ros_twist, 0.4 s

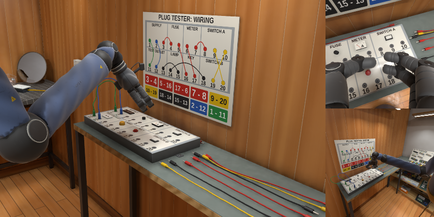R 816 -15 155, 55 -10 -83, -19 -98 -1, 13, tips 0 -19 159, 15 17 160, -15 17 160. Base. Camera 244 -1148 546, 47 83 -30, 87 -49 1

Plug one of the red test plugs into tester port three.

twist: {linear: {x: 0.033, y: -0.170, z: -0.014}, angular: {x: 0.21, y: 0.55, z: -0.97}}
gripper: {position: 0.013}
thumb: {thumb_x: 0.000, thumb_y: 0.000, thumb_z: 0.000}
index: {index_x: 0.000, index_y: 0.000, index_z: 0.000}
middle: {middle_x: 0.000, middle_y: 0.000, middle_z: 0.000}
cmd_vel: {linear: {x: 0.000, y: 0.000}, angular: {z: 0.000}}
